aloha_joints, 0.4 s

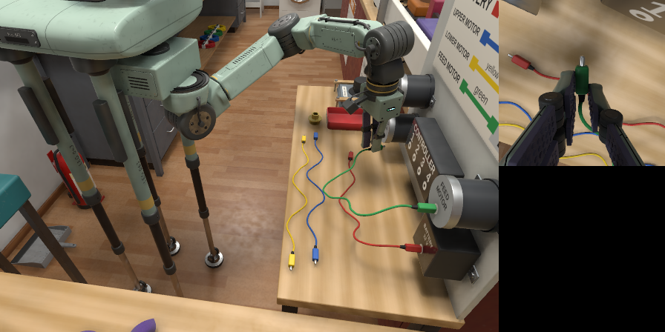R joints -58 112 73 100 -109 -100 -82, 710 38 127, 9 7 -99, 57 -82 0, 12. Torso joints 573. Base. Camera 658 -647 598, -29 70 -65, 94 35 -4
[-1.012, 1.961, 1.282, 1.751, -1.898, -1.748, -1.424, 0.10, 0.573, 0.000, 0.000, 0.000]

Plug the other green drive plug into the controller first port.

[-0.944, 1.942, 1.240, 1.638, -1.867, -1.802, -1.085, 0.00, 0.573, 0.000, 0.000, 0.000]
